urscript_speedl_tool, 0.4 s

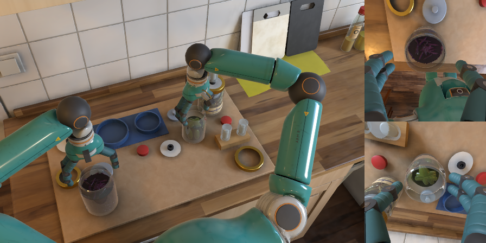R 60 894 773, 1 100 0, -80 1 -60, 77, tips 0 -47 145, 12 47 147, -12 47 147. L -219 839 518, 0 100 -1, 93 0 36, 105, tips 0 62 146, 12 -61 147, -12 -61 147. Base. Camera 1021, 2 77 64, 100 -2 0

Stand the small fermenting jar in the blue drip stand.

speedl(in_tool([0.000, 0.000, 0.012, 0.00, 0.00, 0.00]), a=5) # right
rq_move(118) # right
set_thumb([0.000, 0.006, 0.000]) # right
set_index([0.000, -0.013, 0.000]) # right
set_middle([0.000, -0.013, 0.000]) # right
speedl(in_tool([0.000, 0.000, 0.000, 0.00, 0.00, 0.00]), a=5) # left
rq_move(42) # left
set_thumb([0.000, 0.000, 0.000]) # left
set_index([0.000, 0.000, 0.000]) # left
set_middle([0.000, 0.000, 0.000]) # left
set_base([0.000, 0.000, 0.000])
